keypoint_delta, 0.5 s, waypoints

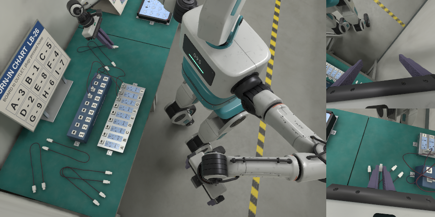R -255 1103 880, 46 88 -7, -19 2 -98, 12. L 142 923 150, 0 100 0, 50 0 -87, 128. Base. Camera 1183, 2 91 42, 100 -2 0

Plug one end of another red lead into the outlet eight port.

R550424389364526526367527549 L500500500 B500500500
